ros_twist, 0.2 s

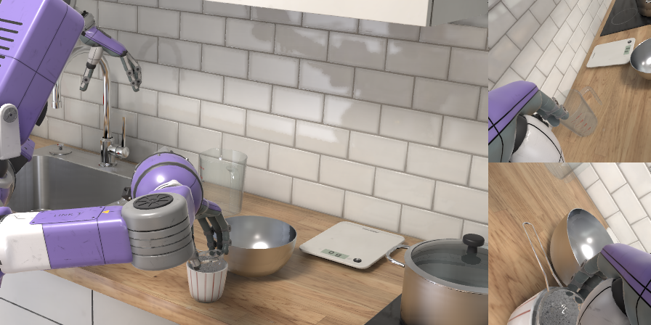R 489 59 89, 23 -18 -96, 58 81 -1, 58, tips 15 9 124, 21 83 125, 4 82 126, -12 76 122. L 318 483 330, 0 0 -100, -100 0 0, 96, tips 15 12 123, 21 -106 124, 4 -106 125, -13 -107 122. Camera 282 -1371 730, 18 94 -30, 98 -18 4

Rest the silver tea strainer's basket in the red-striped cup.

right_twist: {linear: {x: 0.001, y: 0.001, z: -0.003}, angular: {x: 0.00, y: 0.00, z: 0.00}}
right_gripper: {position: 0.059}
right_thumb: {thumb_x: -0.002, thumb_y: -0.036, thumb_z: 0.000}
right_index: {index_x: 0.002, index_y: 0.026, index_z: 0.000}
right_middle: {middle_x: -0.002, middle_y: 0.016, middle_z: 0.000}
right_ring: {ring_x: 0.000, ring_y: 0.008, ring_z: 0.000}
left_twist: {linear: {x: 0.000, y: 0.000, z: 0.000}, angular: {x: 0.00, y: 0.00, z: 0.00}}
left_gripper: {position: 0.096}
left_thumb: {thumb_x: 0.000, thumb_y: 0.000, thumb_z: 0.000}
left_index: {index_x: 0.000, index_y: 0.000, index_z: 0.000}
left_middle: {middle_x: 0.000, middle_y: 0.000, middle_z: 0.000}
left_ring: {ring_x: 0.000, ring_y: 0.000, ring_z: 0.000}
